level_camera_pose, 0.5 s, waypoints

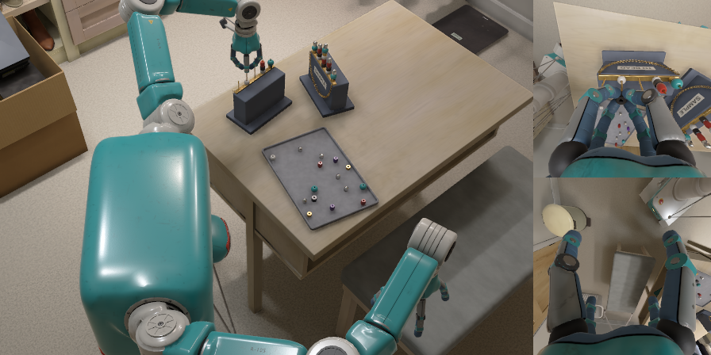R 303 1213 640, 0 100 0, -8 0 100, 126, tips 0 -73 123, 72 0 123, 0 72 123, -72 0 123. L -46 1317 1446, 0 100 -1, -4 1 100, 10, tips 0 10 123, 12 0 123, 0 -13 123, -12 0 123. Base. Camera 1514, 1 79 62, 100 -1 0
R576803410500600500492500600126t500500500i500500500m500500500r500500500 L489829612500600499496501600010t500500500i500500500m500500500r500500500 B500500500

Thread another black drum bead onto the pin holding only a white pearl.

L489835612500600499496501600000t500490494i487500493m500514493r512500493
